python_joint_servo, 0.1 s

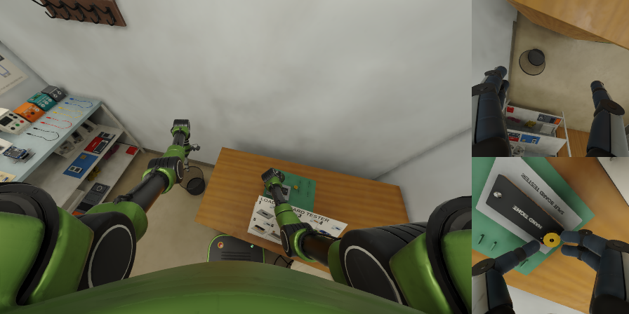R joints -8 4 65 -43 -61 -92, 489 -233 52, 0 0 -100, -48 88 0, 28, tips 0 -23 129, 12 22 131, -12 22 130. L joints 8 39 37 -6 -116 -9, 596 305 191, 0 0 -100, -100 0 0, 126, tips 0 75 145, 12 -74 147, -12 -74 147. Torso joints 809. Base. Camera 103 3 1049, 52 2 -86, 3 -100 0
right.servo_j([-0.134, 0.076, 1.141, -0.757, -1.063, -1.606])
right.gripper.move(0.028)
right.move_thumb(0.000, -0.023, 0.129)
right.move_index(0.012, 0.022, 0.131)
right.move_middle(-0.012, 0.022, 0.130)
left.servo_j([0.143, 0.684, 0.648, -0.102, -2.023, -0.155])
left.gripper.move(0.126)
left.move_thumb(0.000, 0.075, 0.145)
left.move_index(0.012, -0.074, 0.147)
left.move_middle(-0.012, -0.074, 0.147)
torso.move(0.809)
base.move(0.000, 0.000, 0.000)

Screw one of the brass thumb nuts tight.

right.servo_j([-0.131, 0.088, 1.106, -0.758, -1.044, -1.595])
right.gripper.move(0.026)
right.move_thumb(0.000, -0.021, 0.128)
right.move_index(0.012, 0.020, 0.130)
right.move_middle(-0.012, 0.020, 0.129)
left.servo_j([0.143, 0.685, 0.646, -0.102, -2.022, -0.155])
